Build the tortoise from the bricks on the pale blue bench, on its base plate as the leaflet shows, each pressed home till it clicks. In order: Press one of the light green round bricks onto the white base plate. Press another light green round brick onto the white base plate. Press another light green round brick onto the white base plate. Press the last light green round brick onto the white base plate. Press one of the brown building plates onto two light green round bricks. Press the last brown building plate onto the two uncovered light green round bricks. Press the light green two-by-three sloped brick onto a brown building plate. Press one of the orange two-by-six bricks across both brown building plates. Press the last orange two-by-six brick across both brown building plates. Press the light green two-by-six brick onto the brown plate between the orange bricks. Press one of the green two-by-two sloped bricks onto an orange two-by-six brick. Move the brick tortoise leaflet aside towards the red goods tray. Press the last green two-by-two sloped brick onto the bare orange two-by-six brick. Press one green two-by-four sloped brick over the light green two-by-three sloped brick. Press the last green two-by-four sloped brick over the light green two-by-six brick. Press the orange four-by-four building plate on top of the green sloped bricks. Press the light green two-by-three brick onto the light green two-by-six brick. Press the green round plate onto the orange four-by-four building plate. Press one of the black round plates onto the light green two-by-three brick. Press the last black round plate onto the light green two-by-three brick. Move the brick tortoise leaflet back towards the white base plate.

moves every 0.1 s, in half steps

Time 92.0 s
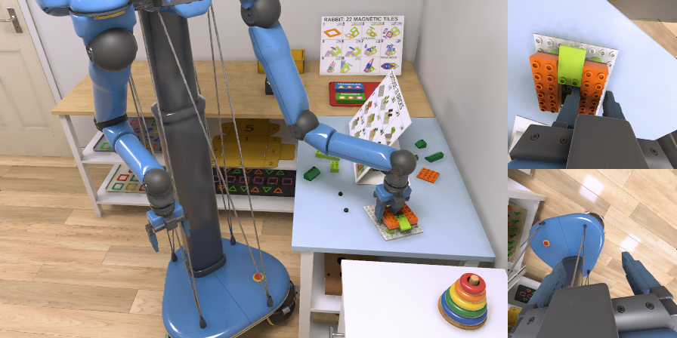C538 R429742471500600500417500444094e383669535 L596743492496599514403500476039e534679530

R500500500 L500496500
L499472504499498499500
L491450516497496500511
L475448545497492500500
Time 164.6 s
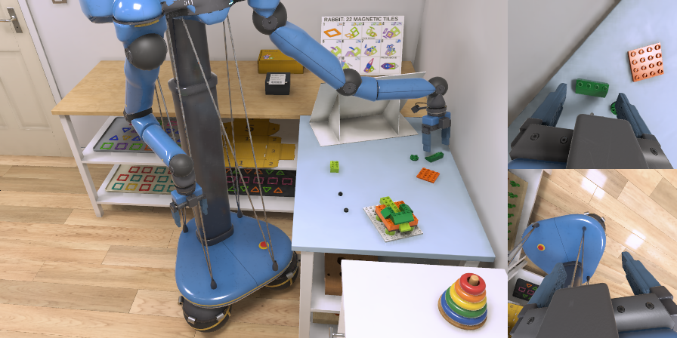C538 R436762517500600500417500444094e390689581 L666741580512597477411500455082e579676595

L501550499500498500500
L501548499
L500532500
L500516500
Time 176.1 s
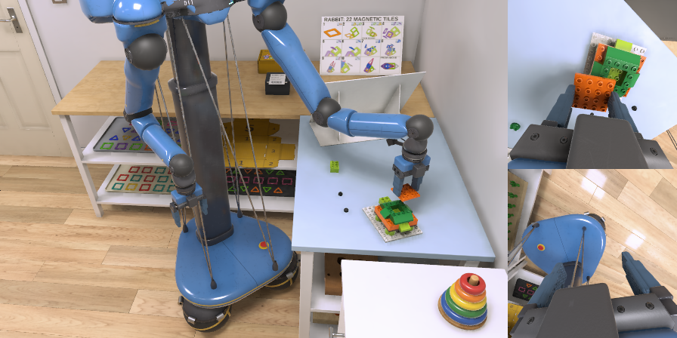C538 R436762517500600500417500444094e390689581 L611726499500600500405500469056e555683554

L463512452500514500500
L479522472500510500500
L490518488
hold
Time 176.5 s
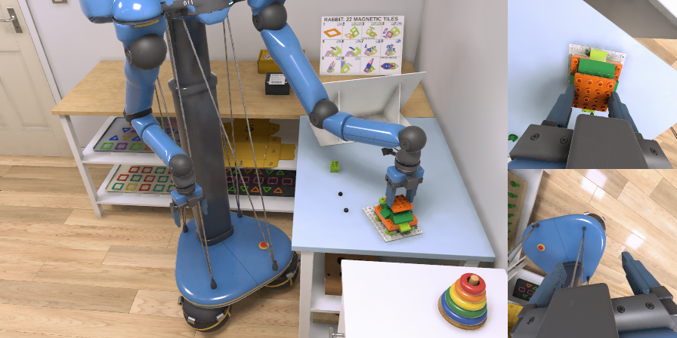C538 R436762517500600500417500444094e390689581 L605729492500600501403501477056e553682551

L500502500
hold
hold
hold
L499500499500498500500
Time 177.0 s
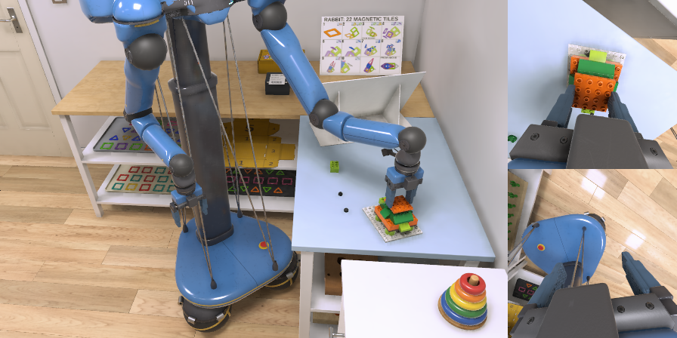C538 R436762517500600500417500444094e390689581 L605730491500600501403500477056e553682551

L497504500500496500500
L497510500
L499514501
L500512500
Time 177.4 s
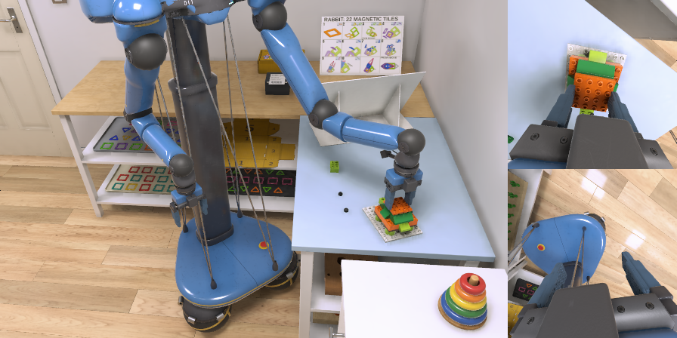C538 R436762517500600500417500444094e390689581 L605732491500600501403500475056e552683551

L500510500
L499514501
L499524501
L499536501501498501500
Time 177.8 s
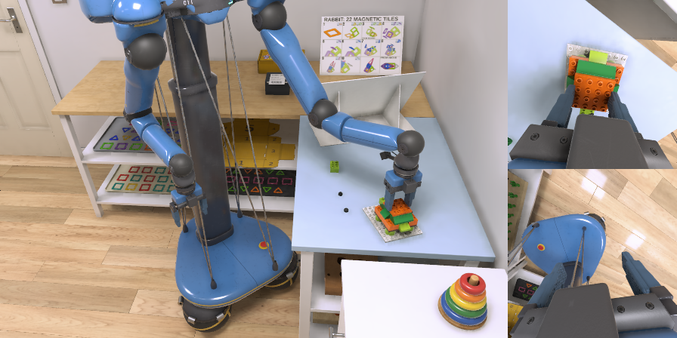C538 R436762517500600500417500444094e390689581 L605733491501600500403501475056e552682551

L499546501503498503500
L497546503
L497542503
L497542503503500503500
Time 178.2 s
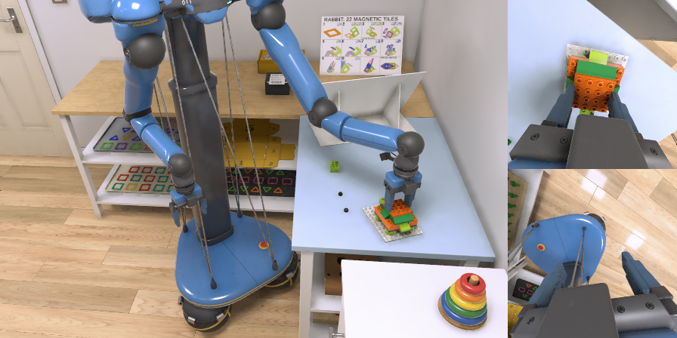C538 R436762518501600500417500444094e390689581 L605734491500600500403501474056e553682550

hold
L497538503
L499522501501500501500
L499504501500500500510
L499500501500500500508
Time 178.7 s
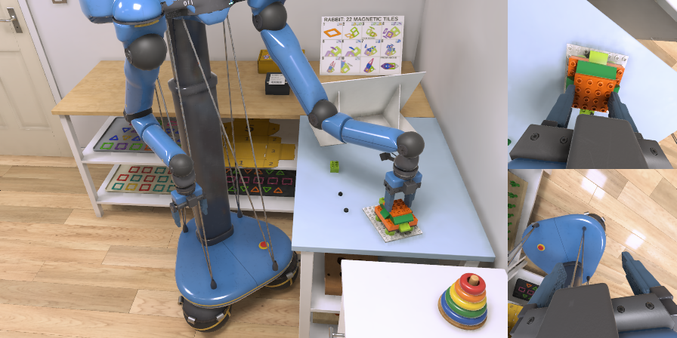C538 R436762517500600500417500444094e390689581 L605734491500600500403501474056e552683551

hold
hold
hold
hold
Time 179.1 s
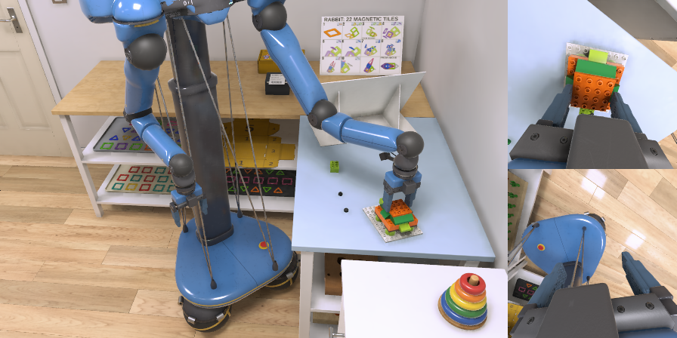C538 R436762517500600500417500444094e390689581 L604734492501600500403501474064e552683551

hold
hold
hold
hold
R500496500 L500494500
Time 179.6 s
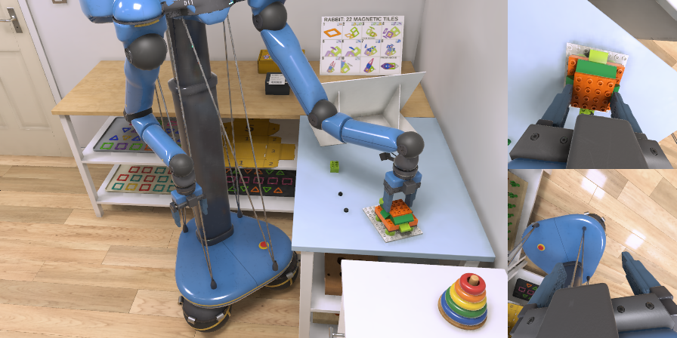C538 R436762517500600500417500444094e390689581 L604734492500600500403501474064e552683551

R500482500e500482500 L500480500e500482500
R500466500e500464500 L500466500e500464500
R500458500e500456500 L500458500e500456500
R500462500e500460500 L499462501e500458500
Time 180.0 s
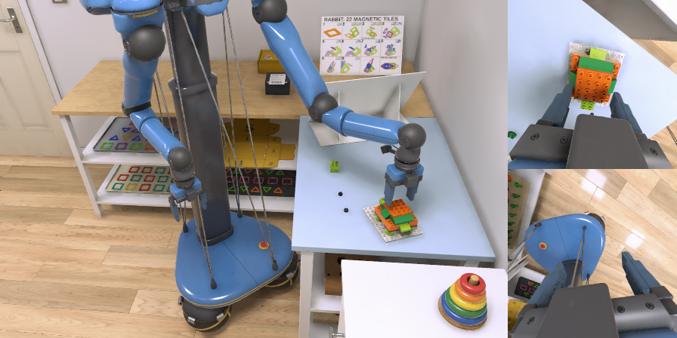C538 R436755517500600500417500444094e390683581 L605726492500600500403501474064e552677551

R500474500e500470500 L499472501e500470500
hold
R500498500 L500500500
hold
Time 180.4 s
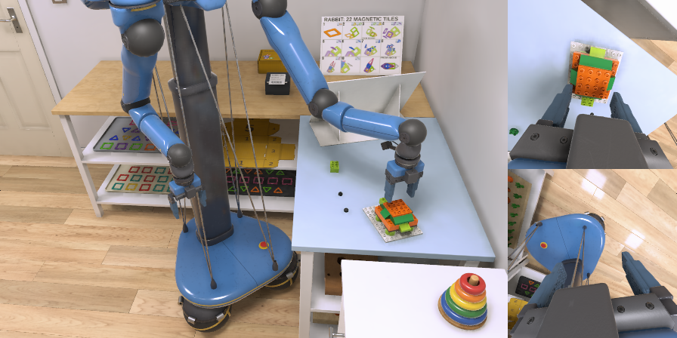C538 R436752517500600500417500444094e390679581 L604724492500600500403501474064e552673551

hold
hold
L485506527500504500486
L472512556500508500500
L462518579500512500500
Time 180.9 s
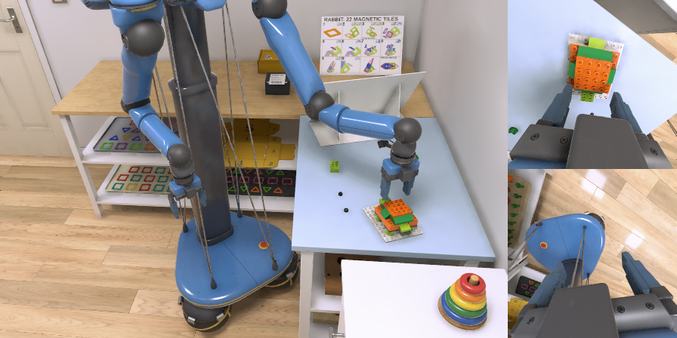C538 R436752517500600500417500444094e390679581 L602725496500600500403501476064e548678556

L456520591500514500500
L452524598501514501500
L452524598501514501500
L454524596501514501500
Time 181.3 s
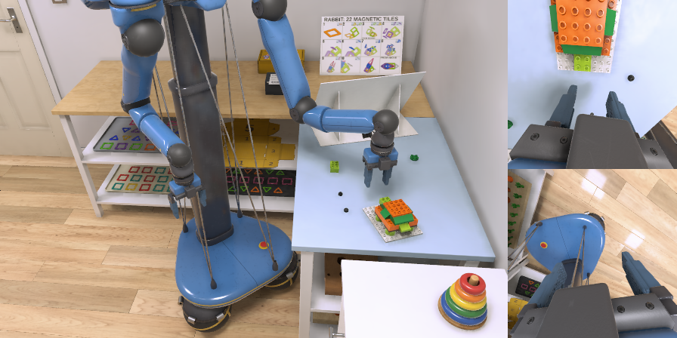C538 R436752517500600500417500444094e390679581 L592730518500600500401500488050e536690573

L452524595500514500500
L452524598500514500500
L452524598501514501500
L452522595501514501500
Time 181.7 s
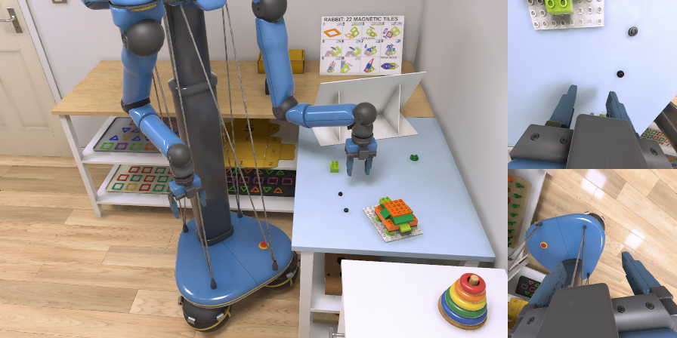C538 R436752517500600500417500444094e390679581 L581735539500600500400500499050e521696589

L454522594501514501500
L455522592501514499500
L458522586501512499500
L464518571501510501500
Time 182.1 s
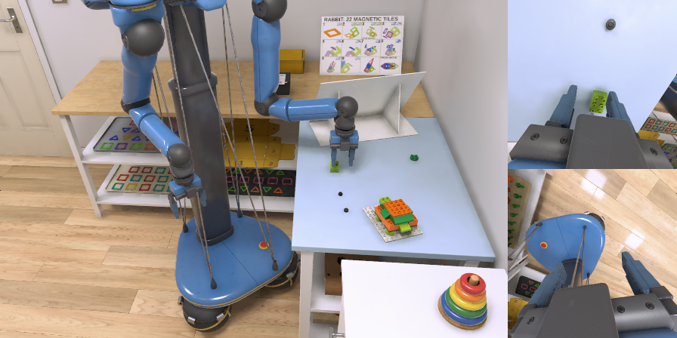C538 R436752517500600500417500444094e390679581 L572740560501600500400501509050e505696601

L474512555501508501500
L485506530
hold
hold
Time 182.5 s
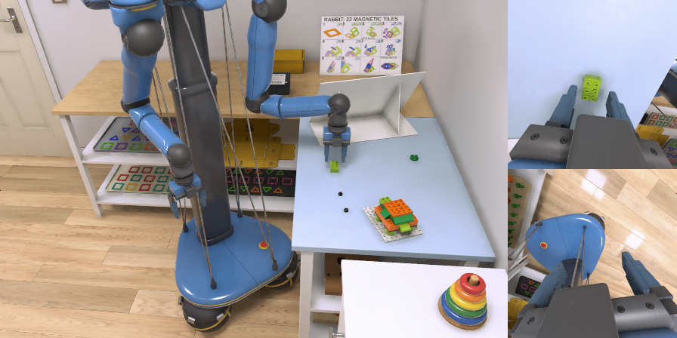C538 R436752517500600500417500444094e390679581 L568742567500600500401500513050e498695604

L501500499
L500504500
L501526501
L503548503
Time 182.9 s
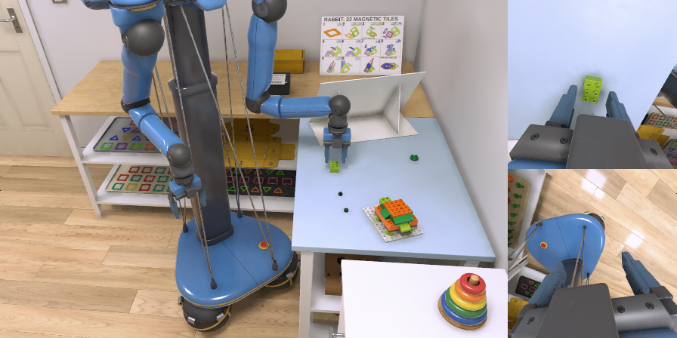C538 R436752517500600500417500444094e390679581 L568744567500600501401500513050e498695604

L501548501
L500532500
L500514500
L500504500
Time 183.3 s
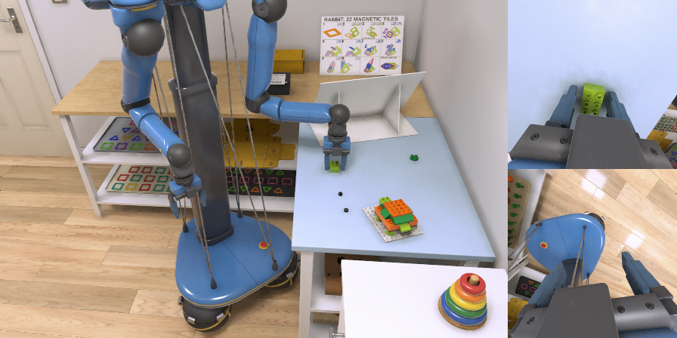C538 R436752517500600500417500444094e390679581 L568752567500600501401500513050e498695604

hold
L499500501500500500460
L500498500500500500460
L500498500500500500460
hold
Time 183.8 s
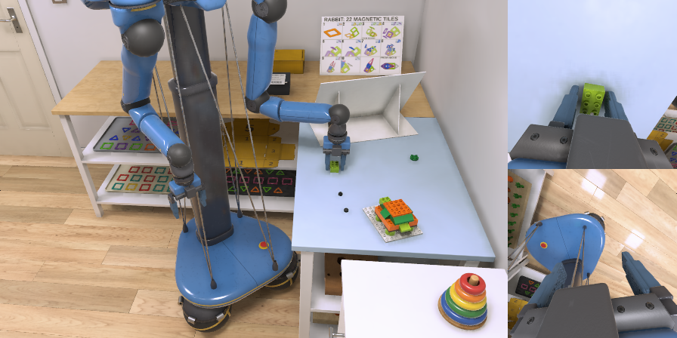C538 R436752517500600500417500444094e390679581 L568752567500600501401500513038e498695604

L500500500500500500462
L500500500
L500496500
L501472499
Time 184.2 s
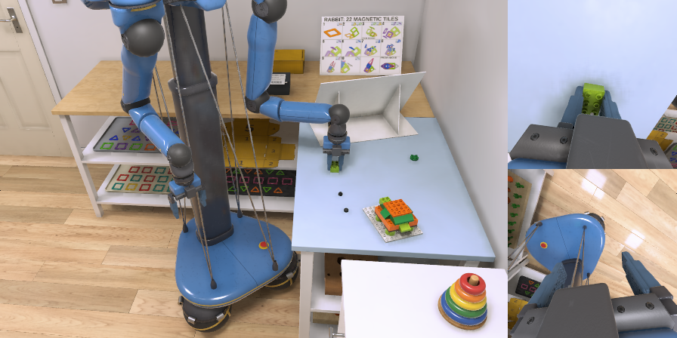C538 R436752517500600500417500444094e390679581 L568751567500600501401500513030e498695604

L507448490500498500500
L519444463500494500500
L534452434500488500500
L545462419500484500500
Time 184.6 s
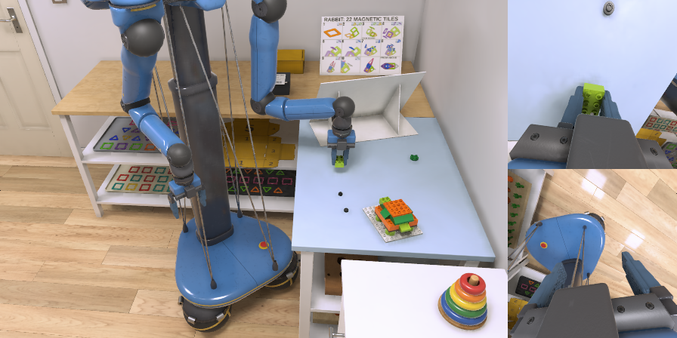C538 R436752517500600500417500444094e390679581 L572740560501600501400501508030e506696601

L548470413499484501500
L548474413499484501500
L548472413500484500500
L546472412500484500500
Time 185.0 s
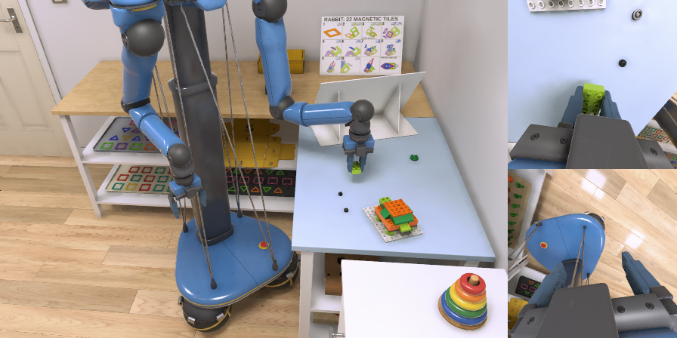C538 R436752517500600500417500444094e390679581 L583734540500600501400500495030e523696588

L545474414499484499500
L548474413499484499500
L548474413499484499500
L545476416499484501500
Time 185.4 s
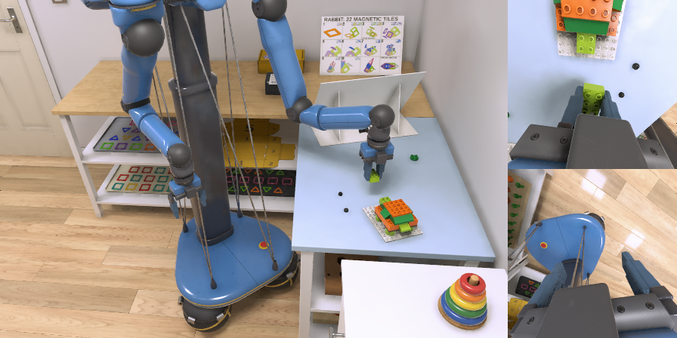C538 R436752517500600500417500444094e390679581 L593729521500600501402500483030e537690574

L540484425499486501500
L529500445499490499500
L519514468499494499500
L508512486
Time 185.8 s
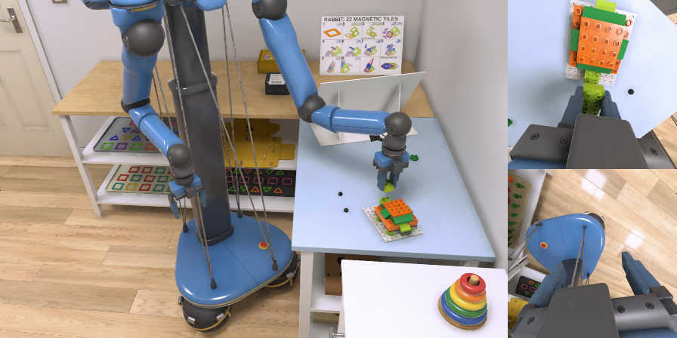C538 R436752517500600500417500444094e390679581 L600728509500600501403500475030e545684564

L503504494
hold
hold
hold
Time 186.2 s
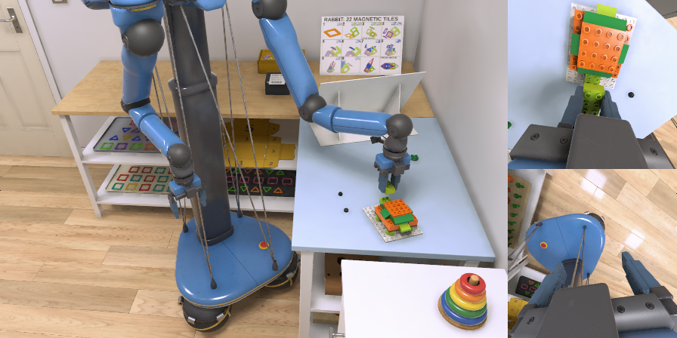C538 R436752517500600500417500444094e390679581 L600729508500600500403500475030e545683564

L501514499
L503526497
L501528499
L500526500
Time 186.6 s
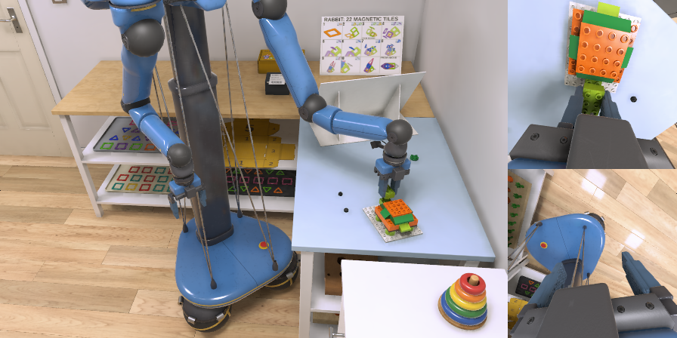C538 R436752517500600500417500444094e390679581 L601734507500600500403500475030e545683564

L500522500
L500518500
L500512500
L499512501
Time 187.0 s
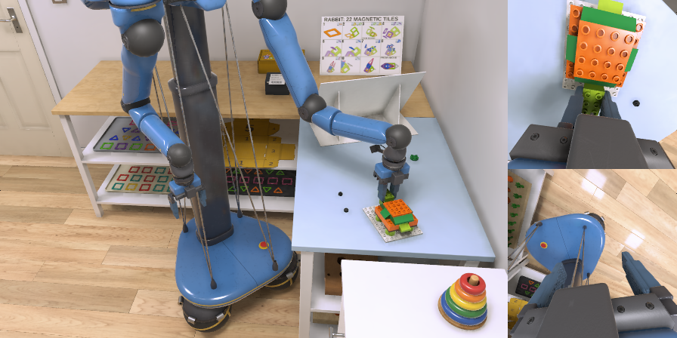C538 R436752517500600500417500444094e390679581 L601738507500600500403500475030e545683564

L499518501
L499526501501500501500
L499526501
hold
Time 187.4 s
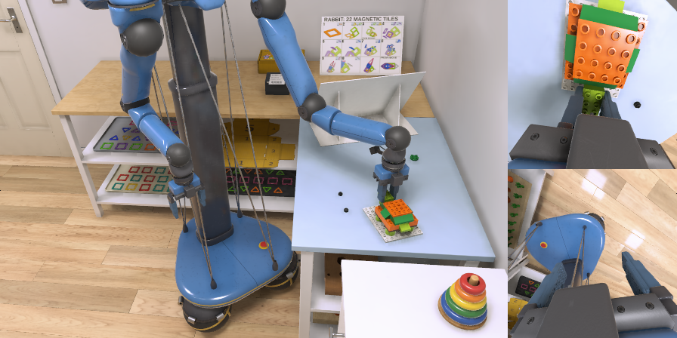C538 R436752517500600500417500444094e390679581 L601739507500600500403500475030e545683563

hold
L499512501
L499502501500500500510
L499500501500500500509
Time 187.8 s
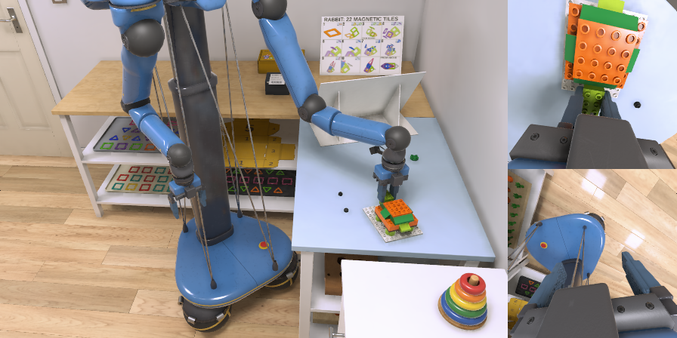C538 R436752517500600500417500444094e390679581 L601739507500600500403500475030e544684564

hold
hold
hold
hold
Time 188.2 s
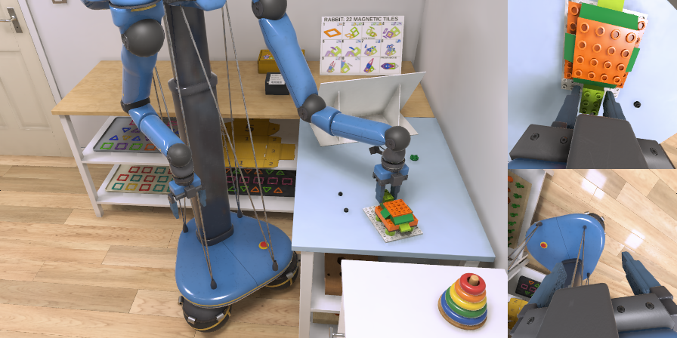C538 R436752517500600500417500444094e390679581 L600739508500600500403500475040e544684564

L501494499
L501470501
L507448510
L525458540500506500500
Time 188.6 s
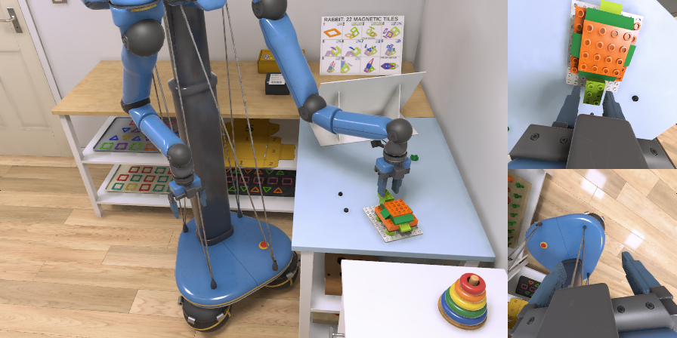C538 R436752517500600500417500444094e390679581 L602732509500600500403500476039e545684564

L545480572500512500503
L555500587500514500500
L557510589500514500500
L557516589500512500500
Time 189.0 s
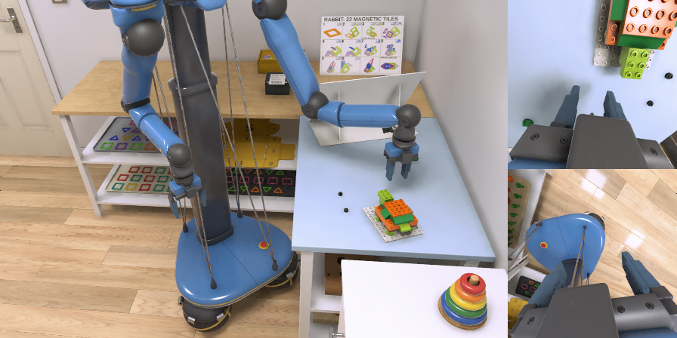C538 R436752517500600500417500444094e390679581 L612732525500600500401500485042e548685571

L555516590503512500500
L555516587501514499500
L555514587500514500500
L557514589500514500500
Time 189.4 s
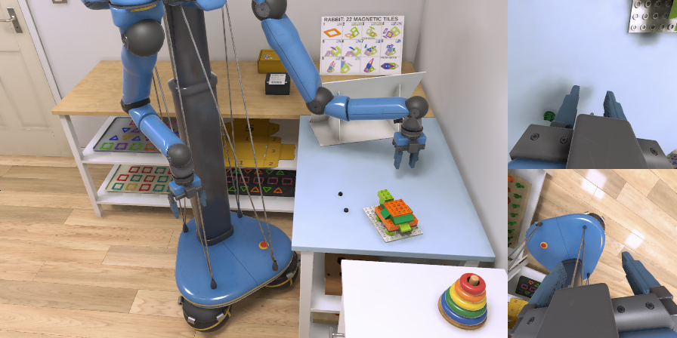C538 R436752517500600500417500444094e390679581 L626736547499600500400499496042e553684578

L557516589501514499500
L555516587501514499500
L555514587501514499500
L554512583501512499500
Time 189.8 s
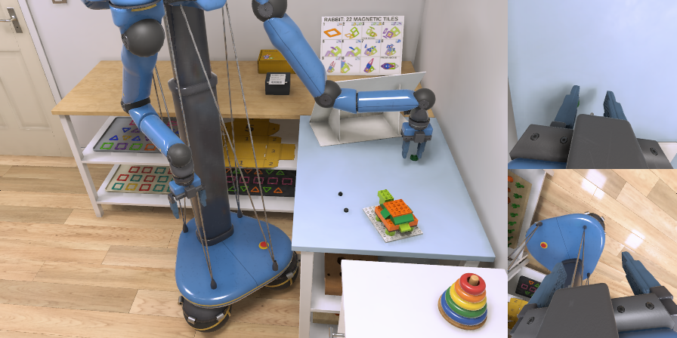C538 R436752517500600500417500444094e390679581 L639739567500600500400500507042e560681585

L549512579500512500500
L542510566500510500500
L531508548501506499500
L516504526501504499500
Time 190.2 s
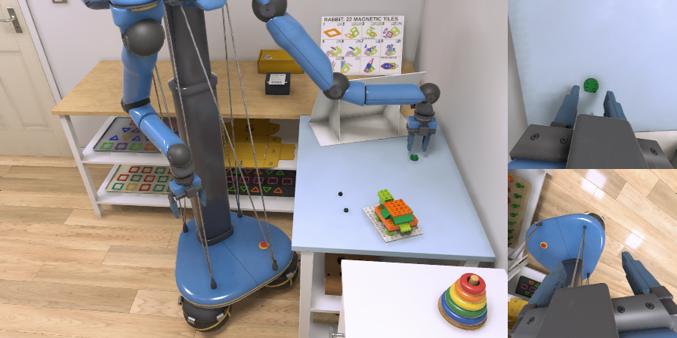C538 R436752517500600500417500444094e390679581 L647741580500600500401500513042e568677589

hold
hold
hold
L499526499
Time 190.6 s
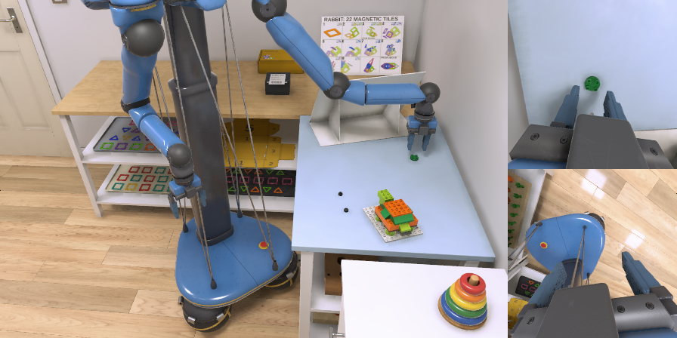C538 R436752517500600500417500444094e390679581 L647742580500600500401500514042e568676590

L499552499
L500546500
L501526499
L500512500
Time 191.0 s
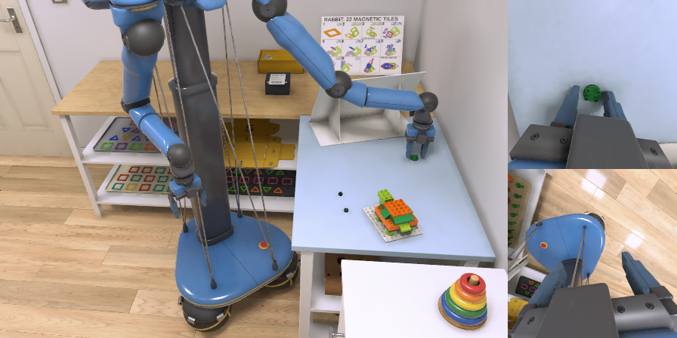C538 R437752517500600500417500444094e390679581 L647751580500600501401500514042e570675590

L499508501
hold
hold
L500500500500500500460
L499500499500500500460
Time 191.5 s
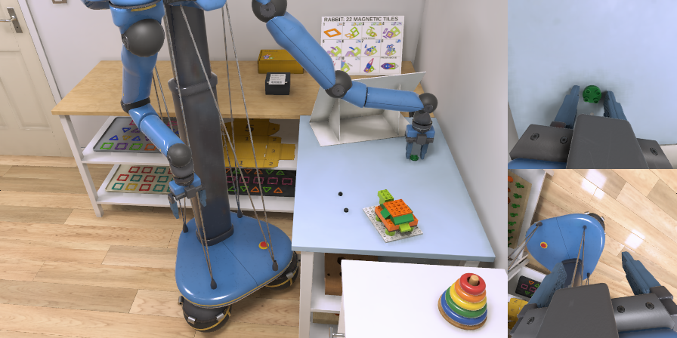C538 R436752517500600500417500444094e390679581 L647751580500600501401500514042e570675590

L499500499500500500460
L500500500500500500467
hold
hold
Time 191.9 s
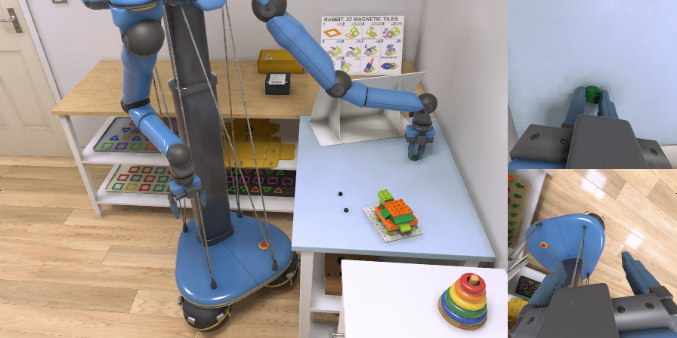C538 R436752517500600500417500444094e390679581 L647751580500600501401500514024e570675590

L500494500
L498470496
L494444486500498500500
L480440457500494500500
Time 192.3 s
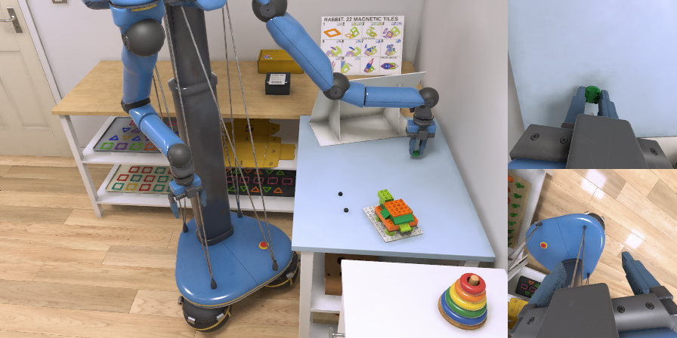C538 R437752517500600500417500444094e390679581 L646743577501600500401501512024e568677589

L465452426499492501500
L454468408499490501500
L453476401500488500500
L454480403500488500500
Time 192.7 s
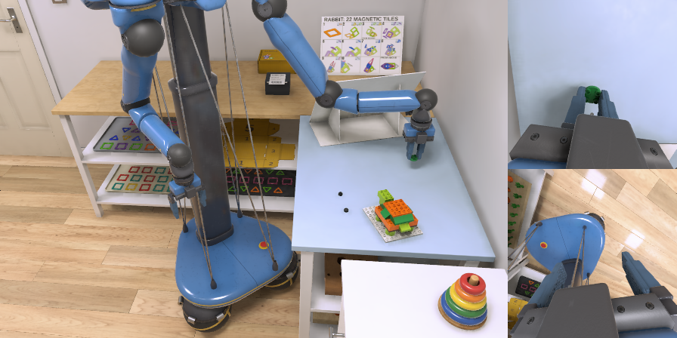C538 R436752517500600500417500444094e390679581 L636736557501600501400501504024e561681583

L454482403499488501500
L454482403499488501500
L453480404499488501500
L454482403500488500500
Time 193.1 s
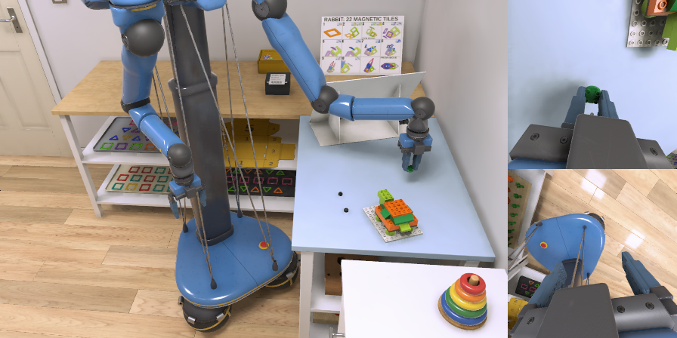C538 R436752517500600500417500444094e390679581 L626732536500600500400500495024e556682575

L454482403500488500500
L454480403499488501500
L454480403499488501500
L454480403500488500500
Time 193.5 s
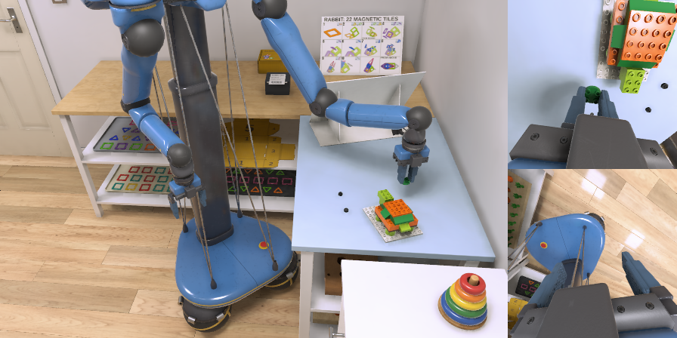C538 R436752517500600500417500444094e390679581 L616728514500600500401500485024e554679565

L454480403500488500500
L456484407499488501500
L459490415499488501500
L469504436499492499500
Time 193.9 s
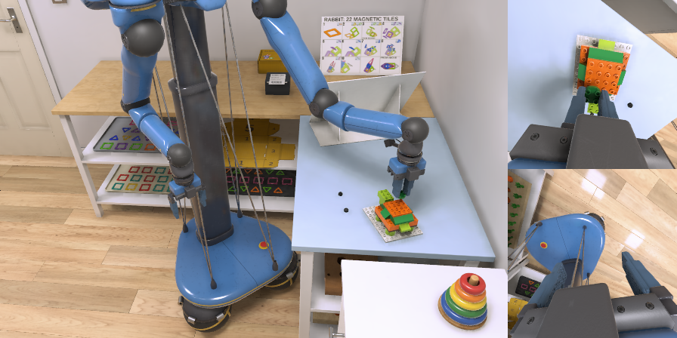C538 R436752517500600500417500444094e390679581 L606726495500600501403500477024e553674554

L482516461499496499500
L491514483
L497506494
hold
